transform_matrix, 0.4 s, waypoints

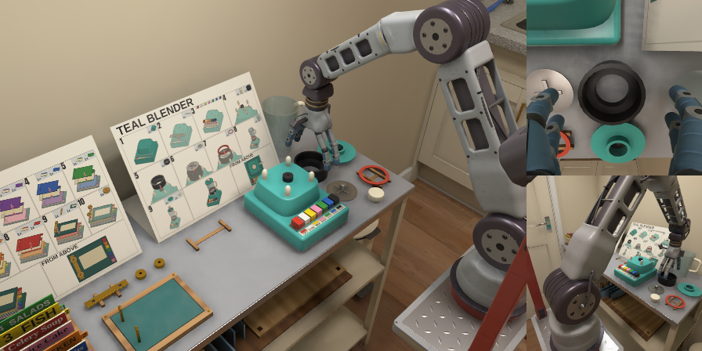R 874 -16 74, 0 -1 -100, 100 0 0, 126, tips 19 -74 146, 18 73 147, -18 74 147, -18 -74 147. Base. Camera 139 881 924, 56 -54 -63, -68 -73 2
matrix: 0.000 1.000 0.000 0.874 1.000 0.000 -0.007 -0.016 -0.007 0.000 -1.000 0.074; gripper: 0.126; thumb: 0.019 -0.074 0.146; index: 0.018 0.073 0.147; middle: -0.018 0.074 0.147; ring: -0.018 -0.074 0.147
base: 0.000 0.000 0.000

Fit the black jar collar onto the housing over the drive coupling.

matrix: 0.003 1.000 -0.002 0.871 1.000 -0.003 0.004 -0.016 0.004 -0.002 -1.000 0.056; gripper: 0.119; thumb: 0.019 -0.068 0.147; index: 0.018 0.067 0.147; middle: -0.018 0.067 0.148; ring: -0.018 -0.067 0.148
